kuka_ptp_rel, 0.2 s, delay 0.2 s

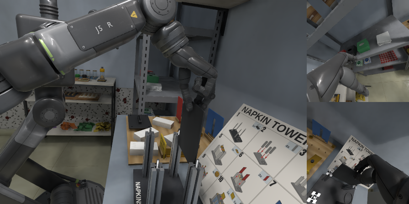R joints 126 112 -99 115 70 -81 22, 306 -576 282, 4 -4 -100, 92 -39 5, 0, tips 15 41 125, 25 54 125, 6 55 126, -10 43 56, -22 42 51. L joints -11 89 54 116 91 -95 25, 338 425 400, 0 0 -100, -100 0 0, 96, tips 15 12 123, 21 -106 124, 4 -106 125, -13 -107 122, -28 -104 102. Torso joints 337. Base. Camera 39 -859 399, 46 83 -30, 88 -46 9

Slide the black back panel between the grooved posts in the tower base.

R: PTP_REL {A1 -0.31, A2 1.89, A3 -4.89, A4 0.49, A5 -2.74, A6 4.68, A7 0.53}
R: GRIP(0.2)
L: PTP_REL {A1 0.05, A2 0.12, A3 0.05, A4 -0.10, A5 0.10, A6 -0.04, A7 0.00}
SET_torso({t1 -0.9})
